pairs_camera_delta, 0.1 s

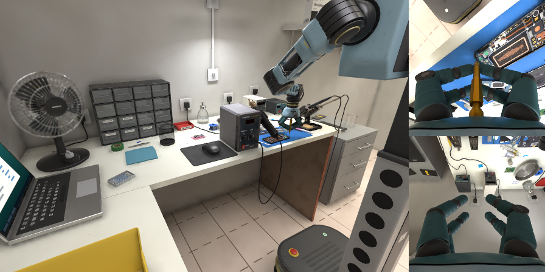R 588 -435 1122, -24 57 79, -89 19 -41, 30, tips 18 -23 131, 19 23 131, -19 23 131, -19 -23 131. L 466 -32 1149, 2 92 39, -99 -4 14, 5, tips 19 10 109, 19 -11 109, -19 -6 108, -19 6 108. Base. Camera 1214, -2 -92 -39

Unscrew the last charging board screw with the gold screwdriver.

R: position x=+0 y=+0 z=+0 grip=+1 index index_x=+0 index_y=+0 index_z=+0 middle middle_x=+0 middle_y=+1 middle_z=+0 ring ring_x=+0 ring_y=-1 ring_z=+0 | L: position x=+11 y=-2 z=-6 rotation rx=+0.7 ry=+34.9 rz=+14.7 grip=-5 thumb thumb_x=+0 thumb_y=-3 thumb_z=-2 index index_x=+0 index_y=+6 index_z=-4 middle middle_x=+0 middle_y=+3 middle_z=-2 ring ring_x=+0 ring_y=-3 ring_z=-2 | base forward=+0 left=+0 turn_left=+0.0
